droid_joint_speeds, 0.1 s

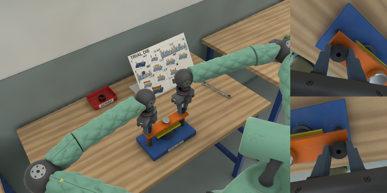R joints 114 35 -102 119 108 -83 -112, 625 -39 150, 0 0 -100, 21 -98 0, 29. L joints 107 52 -93 128 -76 92 112, 586 173 149, 0 0 -100, 60 -80 0, 29. Torso joints 500. Base. Camera -199 480 1147, 68 -27 -68, -42 -91 -7

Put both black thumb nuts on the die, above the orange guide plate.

[0.15, -0.03, -0.18, 0.01, 0.07, 0.14, 2.01, 1.00, -0.12, 0.01, 0.12, 0.00, -0.02, 0.05, -2.06, 1.00, 0.007, 0.000, 0.000, 0.00]
